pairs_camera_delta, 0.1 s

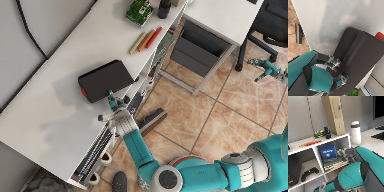R 418 -96 1013, -94 30 16, -25 -94 24, 63, tips 10 -8 81, 14 69 82, 3 70 83, -8 70 80, -19 69 68. L -117 -11 917, -31 -92 24, 15 -30 -94, 10, tips 10 -19 82, 16 -38 83, 4 -38 82, -7 -26 38, -14 -26 34. Camera 917, 13 -36 -92

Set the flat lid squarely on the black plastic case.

R: position x=+0 y=+0 z=+0 rotation rx=+0.0 ry=-0.1 rz=+0.0 | L: position x=+0 y=+2 z=+5 rotation rx=+0.3 ry=+0.0 rz=+0.1 grip=-10 thumb thumb_x=+2 thumb_y=-14 thumb_z=-5 index index_x=-2 index_y=+7 index_z=-3 middle middle_x=+0 middle_y=+6 middle_z=-3 ring ring_x=+0 ring_y=+0 ring_z=+0 little little_x=+0 little_y=+0 little_z=+0
